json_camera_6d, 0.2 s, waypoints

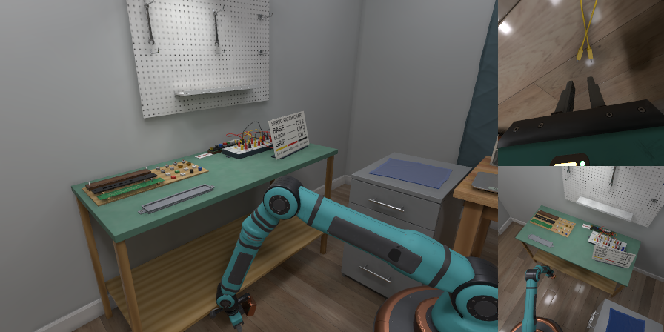R -49 732 1311, 21 86 46, -42 -35 84, 25. Base. Camera 1252, -2 -94 -34
{"arm": {"position": [-0.049, 0.732, 1.311], "rotation": [-0.885, 0.365, -0.290, -0.418, -0.348, 0.839], "gripper": 0.025}, "base": [0.000, 0.000, 0.000]}

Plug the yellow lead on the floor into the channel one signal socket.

{"arm": {"position": [-0.049, 0.748, 1.328], "rotation": [-0.785, 0.534, -0.314, -0.542, -0.347, 0.765], "gripper": 0.025}, "base": [-0.001, 0.000, 0.000]}
